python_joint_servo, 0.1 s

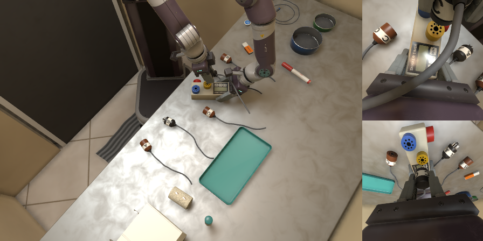R joints -52 57 47 34 24 27 -55, 362 268 124, 2 33 -95, -100 4 -1, 31. L joints 40 80 30 51 -144 -54 -163, 371 311 24, -3 -65 -76, -100 4 0, 64. Torso joints 900. Camera 932 230 975, -42 -7 -91, 0 100 -8
right.servo_j([-0.911, 0.997, 0.825, 0.598, 0.415, 0.478, -0.968])
right.gripper.move(0.031)
left.servo_j([0.697, 1.399, 0.530, 0.888, -2.512, -0.946, -2.849])
left.gripper.move(0.064)
torso.move(0.900)

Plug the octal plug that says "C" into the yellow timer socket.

right.servo_j([-0.913, 1.019, 0.806, 0.593, 0.406, 0.497, -0.953])
right.gripper.move(0.001)
left.servo_j([0.697, 1.403, 0.527, 0.885, -2.513, -0.950, -2.846])
left.gripper.move(0.054)
